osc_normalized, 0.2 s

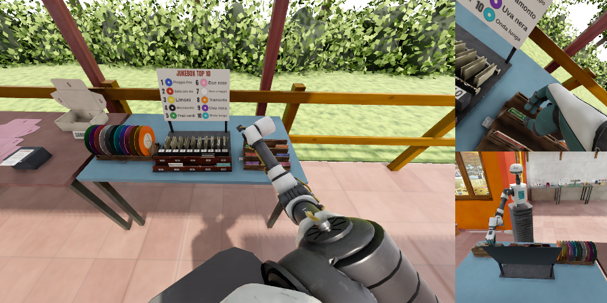R 547 -509 123, 6 -4 -100, 84 -53 7, 13, tips 15 33 124, 24 61 126, 7 60 126, -10 40 66, -21 39 60. Base. Head -32 43. Camera 77 -48 680, 60 -38 -70, -52 -85 1

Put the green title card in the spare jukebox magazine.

[0.003, 0.002, -0.076, 0.000, 0.000, 0.000, 0.74, 0.000, 0.000, 0.000, 0.000, 0.000, 0.000, 0.000, 0.000, 0.000, 0.000, 0.000, 0.000, 0.000, 0.000, 0.000, 0.000, 0.000, 0.000, 0.000, 0.000]
